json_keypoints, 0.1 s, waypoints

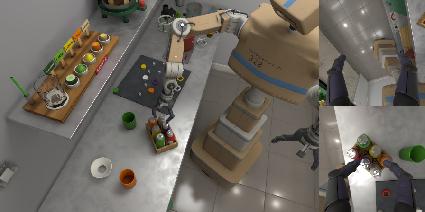R 545 -285 201, 34 7 -94, 24 -97 1, 55, tips 0 -36 146, 0 36 146. L 455 279 488, 0 0 -100, 0 -100 0, 126, tips 0 75 146, 0 -74 147. Base. Camera 1007 155 1260, -40 -39 -83, -69 73 -1
{"right": {"points": [504.5, -294.1, 313.8, 536.0, -249.0, 200.7, 554.0, -321.9, 201.6], "thumb": [0.0, -35.9, 145.8], "index": [0.0, 35.9, 146.4]}, "left": {"points": [455.0, 279.0, 608.4, 454.7, 206.1, 488.3, 454.8, 352.2, 488.5], "thumb": [0.0, 74.6, 146.0], "index": [0.0, -74.1, 146.5]}, "base": [0.0, 0.0, 0.000]}

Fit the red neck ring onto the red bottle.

{"right": {"points": [462.2, -317.6, 300.2, 498.1, -275.8, 187.1, 508.5, -350.3, 187.9], "thumb": [0.0, -36.1, 145.8], "index": [0.0, 36.2, 146.4]}, "left": {"points": [454.6, 279.9, 607.9, 454.5, 207.0, 487.8, 454.6, 353.1, 488.0]}}
